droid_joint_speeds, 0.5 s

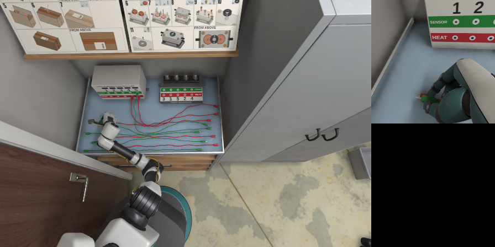R joints 17 21 106 4 -76 83, 564 -360 950, 54 36 -76, 45 -89 -11, 0, tips 15 38 124, 17 58 125, 7 44 72, -10 40 64, -21 39 58. Torso joints 354. Base. Camera -114 -293 2094, 20 -28 -94, -83 -56 -1

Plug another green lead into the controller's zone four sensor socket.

[0.20, 0.17, -0.23, -0.40, -0.53, 0.77, 1.00, 0.000, 0.003, -0.003, 0.001, -0.003, -0.003, 0.000, 0.000, -0.010, 0.000, 0.000, -0.009, -0.001, 0.001, -0.005, 0.000, 0.000, 0.000, 0.000]
